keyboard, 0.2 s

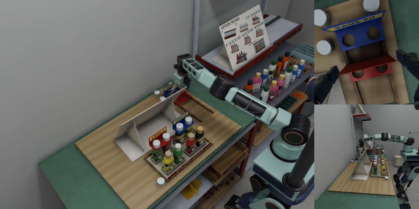R 77 1182 1298, -9 99 11, 76 0 66, 134. Base. Camera 1239, -4 70 71, 100 6 0

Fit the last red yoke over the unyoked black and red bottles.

> x23
